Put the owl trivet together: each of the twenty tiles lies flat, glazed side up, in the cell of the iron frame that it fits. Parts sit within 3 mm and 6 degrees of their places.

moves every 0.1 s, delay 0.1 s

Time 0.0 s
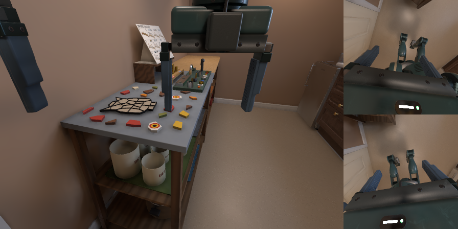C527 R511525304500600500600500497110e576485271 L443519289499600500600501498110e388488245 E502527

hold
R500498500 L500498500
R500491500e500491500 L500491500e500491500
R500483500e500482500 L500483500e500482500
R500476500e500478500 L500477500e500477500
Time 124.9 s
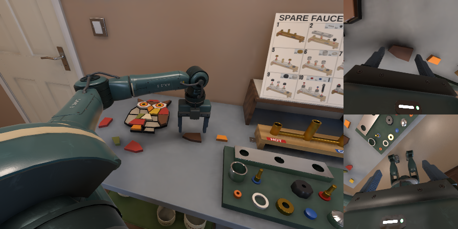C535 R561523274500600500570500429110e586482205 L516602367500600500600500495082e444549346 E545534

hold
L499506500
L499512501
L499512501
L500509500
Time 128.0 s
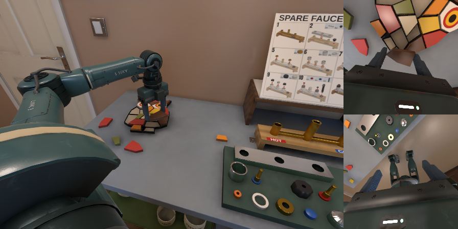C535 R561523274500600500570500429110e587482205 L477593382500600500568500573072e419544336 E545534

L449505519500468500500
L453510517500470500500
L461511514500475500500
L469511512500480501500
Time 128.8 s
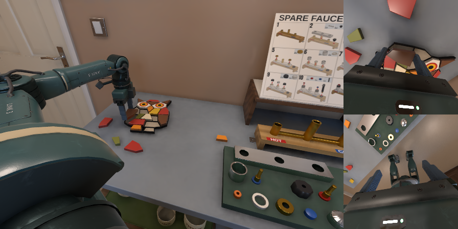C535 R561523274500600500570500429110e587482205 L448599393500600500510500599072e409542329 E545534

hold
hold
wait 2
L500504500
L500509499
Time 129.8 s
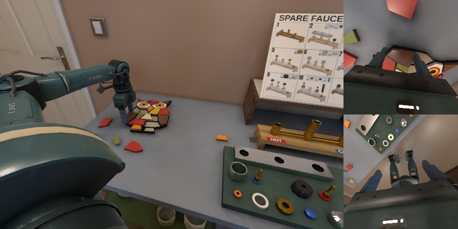C535 R561523274500600500570500429110e587482205 L448604393500600499510501599072e409543329 E545534

L500502500
L500501500501500500510
L500501500501500500505
hold
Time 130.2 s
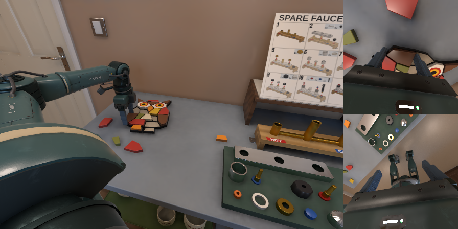C535 R561523274500600500570500429110e586482205 L448605393500600501510499599078e409543329 E545534

hold
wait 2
L500493500
L500486498499500500493
L498483490500498500500
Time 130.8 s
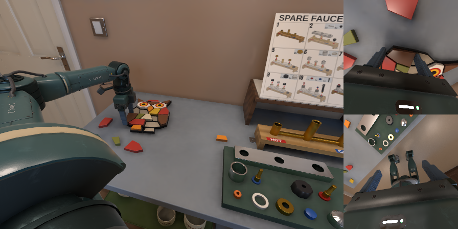C535 R561523274500600500570500429110e587482205 L448605393500600500510500599077e408543329 E545534

L497484480500495500491
L495490467500492500500e478496479
L494497458500490500493e474496472
L494501454499489500500e475495469
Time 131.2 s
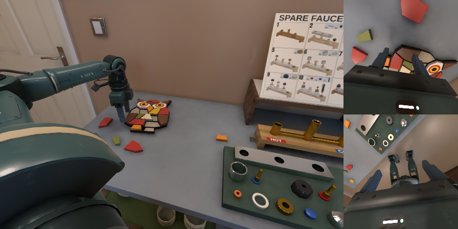C535 R561523274500600500570500429110e586482205 L447597384500600501503499600063e403540323 E545534

L494503454499489500494e478494470
L495507460499490500500
L496509469499492499500
L497509480499495500500
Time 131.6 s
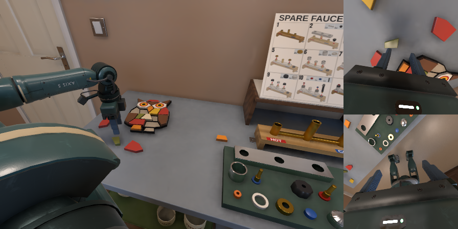C535 R561523274500600500570500429110e587482205 L444599366500600501488499599050e393539310 E545534

L499506489499497500500
L500504495
L500502498500500500500
hold
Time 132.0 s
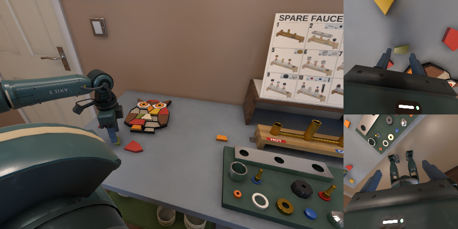C535 R561523274500600500570500429110e586482205 L443602359500600500482500598050e391538306 E545534

hold
L499506501
L499511500
L500511500
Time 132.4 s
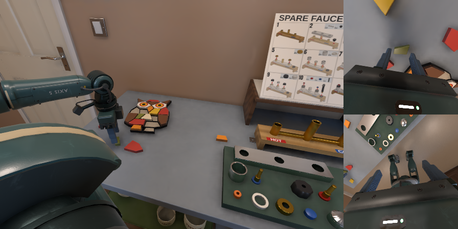C535 R561523274500600500570500429110e586482205 L443603359500600500483500598050e391538306 E545534

L500507500
L500505500
L500503500
hold
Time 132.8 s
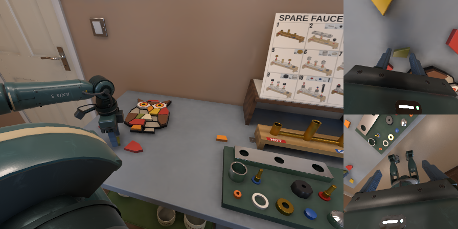C535 R561523274500600500570500429110e586482205 L443607359500600500483500598050e391537307 E545534

hold
L500500500500500500485
hold
hold
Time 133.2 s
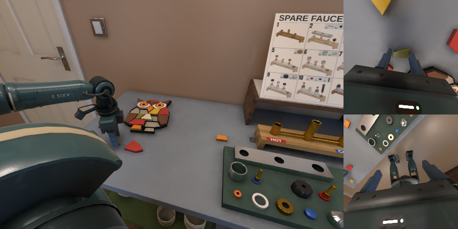C535 R561523274500600500570500429110e587482205 L443607360500600500483500598042e391537307 E545534

hold
hold
L500500500500500500495
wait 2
L500493500
L501486501
L507480507500502500500
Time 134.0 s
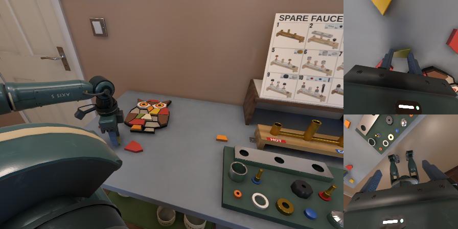C535 R561523274500600500570500429110e587482205 L443607359500600500483500598039e391537307 E545534

L515477515500504500500
L525479525500506500500
L533484533500508500500
L537492538500509500500
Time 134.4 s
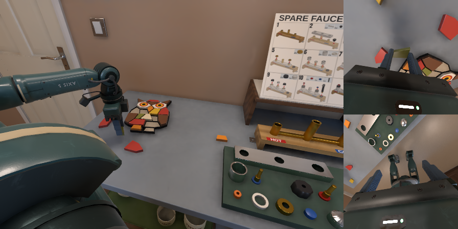C535 R561523274500600500570500429110e587482205 L448598364500600500486500599039e395539313 E545534

L538498539500509500500
L537501538501509500500
L535503536501508500500
L529506530501507500500
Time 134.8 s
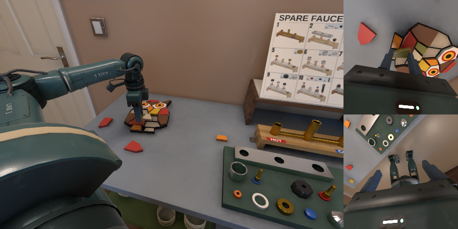C535 R561523274500600500570500429110e586482205 L465595382500600499501501600039e411543331 E545534

L523509524501506500500
L515508516
L508507509501502500500
L503504504
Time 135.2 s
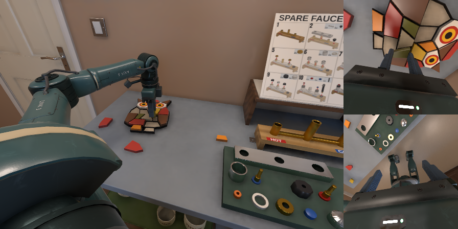C535 R561523274500600500570500429110e586482205 L476598393500600500510500600039e424546339 E545534

L501502501
hold
L500500500
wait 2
L500503500
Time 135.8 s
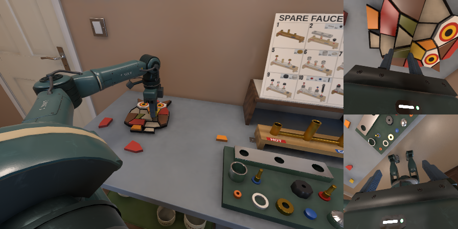C535 R561523274500600500570500429110e587482205 L477599394500600500511500599039e425546339 E545534

L499506501
L499508501
L500507501
L500505500
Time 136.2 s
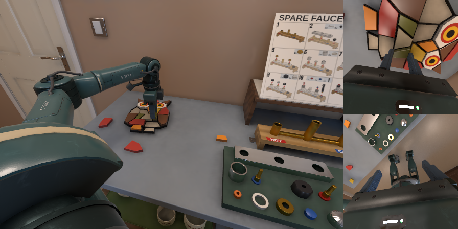C535 R561523274500600500570500429110e587482205 L477602394500600500511500599039e425547339 E545534

L500503500500500500510
L500502500500499500505
hold
hold
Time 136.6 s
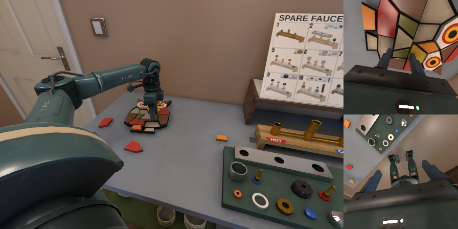C535 R561523274500600500570500429110e587482205 L477603394500600500510500599048e425547339 E545534

hold
hold
L500493500
L501486499
L509481495500501500497
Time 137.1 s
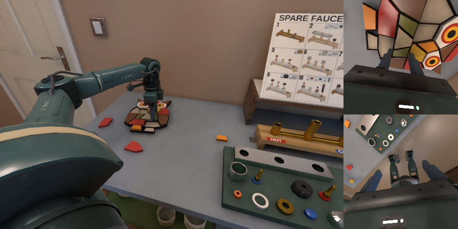C535 R561523274500600500570500429110e587482205 L477602394500600500510500600044e425547339 E545534

L521481491
L534488485e515496508
L544496480499500500500
L550499478
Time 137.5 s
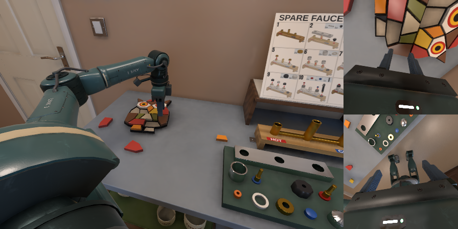C535 R561523274500600500570500429110e587482205 L485595390500600501511499599041e428545341 E545534

L552500477500501500497
L553501477500501500500
L553501476
L553500476499501500500
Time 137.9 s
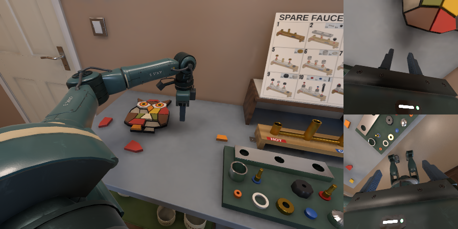C535 R561523274500600500570500429110e586482205 L510594379500600500512500599038e441546345 E545534

L552501477500501500497
L551507478
L547513479
L540514482499501499500
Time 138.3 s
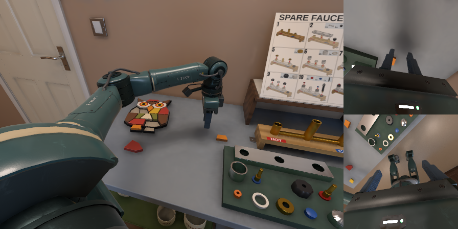C535 R561523274500600500570500429110e586482205 L533596369500600500512500599035e459548348 E545534

L531512486
L521509491
L512506495
L505503498
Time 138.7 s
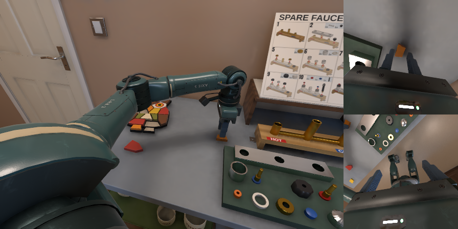C535 R561523274500600500570500429110e586482205 L545601364500600500513500599035e471550347 E545534

L501502500
hold
hold
hold
L500505500500504500500
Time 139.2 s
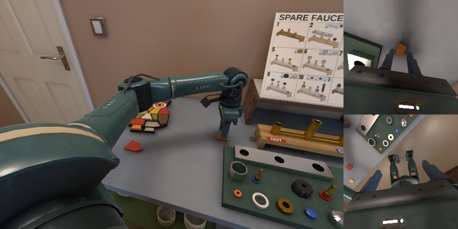C535 R561523274500600500570500429110e586482205 L545602364500600500513500599035e472551346 E545534

L500510501500508500500
L501512501500506500500
L501509500
L500506500
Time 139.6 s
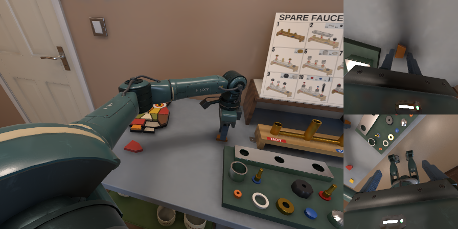C535 R561523274500600500570500429110e586482205 L545605364500600500521500598035e472552346 E545534

L499503500
hold
L500501500
L500500500500500500484
